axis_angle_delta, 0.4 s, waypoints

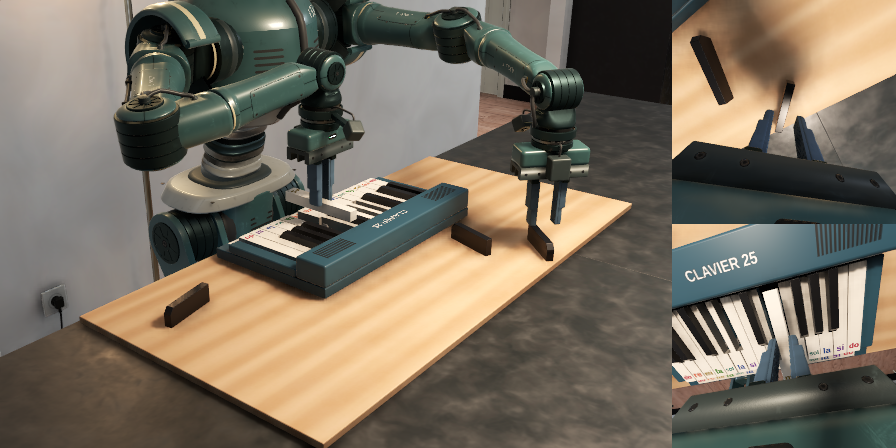R 317 -152 99, -2 0 -100, -1 -100 0, 15. L 616 49 72, -1 1 -100, 68 73 0, 30. Base. Camera 1120 -1115 587, -57 72 -40, 78 62 -1

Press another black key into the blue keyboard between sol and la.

right position: 0.0 0.0 0.0; gripper: 0.0
left position: 0.0 -0.1 -0.2; rotation: 0.12 -0.98 0.14 0.3
base: 0.0 0.0 0.0
